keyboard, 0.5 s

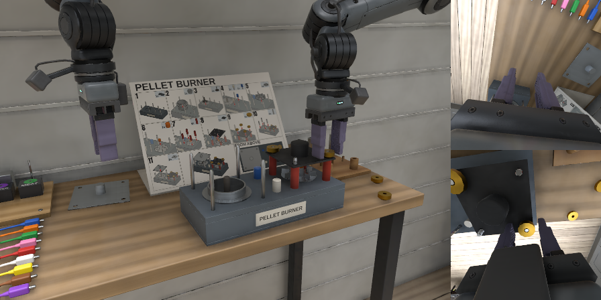R 216 242 722, 0 100 0, 88 0 48, 44. L -218 186 587, 0 100 0, -51 0 86, 36. Base. Camera 373, -1 31 95, 100 3 0

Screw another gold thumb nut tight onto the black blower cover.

R> d2 r22 q17
